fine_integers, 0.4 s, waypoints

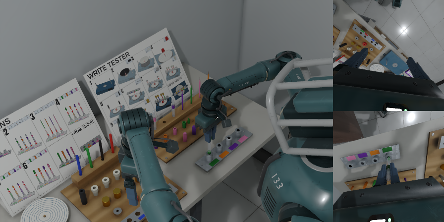R 360 -317 969, 1 0 -100, 49 87 1, 10. L 453 110 1203, 0 0 -100, 0 100 0, 110. Base. Camera 144 819 2134, 23 -71 -67, -96 -27 -4
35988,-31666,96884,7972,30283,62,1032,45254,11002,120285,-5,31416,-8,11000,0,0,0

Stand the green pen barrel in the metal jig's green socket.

36011,-31607,95826,7972,30283,62,781,45268,11028,120312,-4,31416,-7,11000,2,4,1
